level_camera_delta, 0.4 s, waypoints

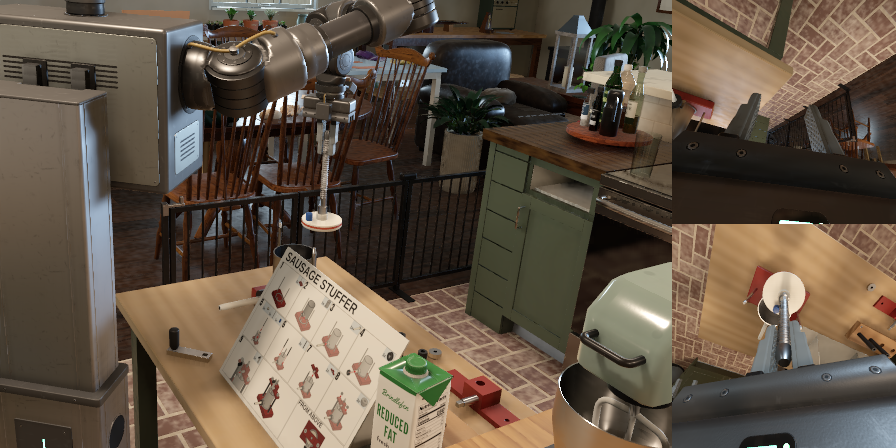R 8 439 1626, 0 100 0, 94 0 -34, 15. L -552 677 1530, 32 87 39, -77 0 64, 56. Base. Camera 852, 2 36 93, 100 -7 0

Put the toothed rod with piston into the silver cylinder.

R480504486500436500485 L500500500 B500500500
